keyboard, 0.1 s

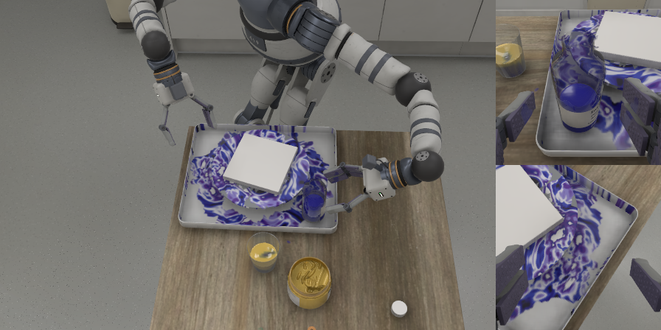R -199 1031 877, 29 82 -50, -86 0 -50, 100. L 140 1087 722, -86 50 7, 8 0 100, 84. Camera 1194, -5 80 60, 100 6 0

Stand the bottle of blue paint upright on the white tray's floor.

L> d6 r7 s1
